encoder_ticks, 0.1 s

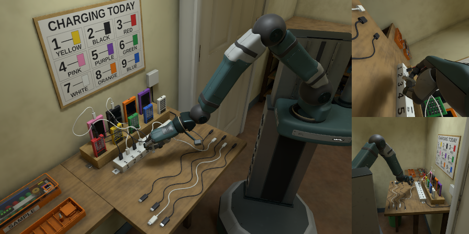R joints 67 39 112 -34 -24, 311 -586 62, -5 -52 -85, 65 -67 37, 0, tips 18 35 106, 19 53 109, 7 45 63. Torso joints 594. Base. Camera 1011 -327 749, -79 -18 -59, -22 98 0
2808,2495,3322,1663,1770,0,18,35,106,19,53,109,7,45,63,594,0,0,2048

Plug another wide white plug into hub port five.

2797,2507,3300,1690,1943,0,18,41,103,21,41,102,7,45,63,594,0,0,2048
